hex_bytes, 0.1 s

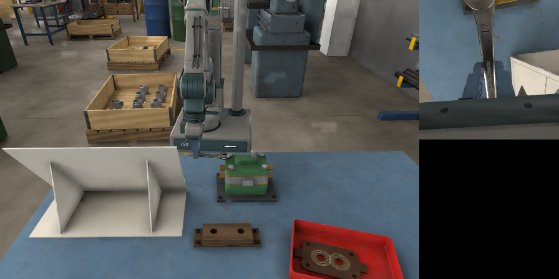R -49 515 791, 0 100 -1, -6 -1 -100, 16. Base. Camera 635, -1 51 86, 100 1 0

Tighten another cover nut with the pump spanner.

8037D08027F67FB87DFF6800800800
